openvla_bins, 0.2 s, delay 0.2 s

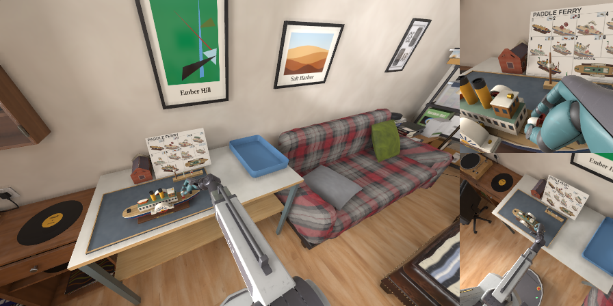R -270 225 879, -64 74 22, -40 -56 73, 0, tips 16 37 122, 16 63 122, 6 33 73, -8 29 65, -17 31 58. Base. Camera 812, 0 -81 -58

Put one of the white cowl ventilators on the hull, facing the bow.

128 127 128 128 128 128 0 128 128 128 128 128 128 128 128 128 128 128 128 128 128 128 128 128 128
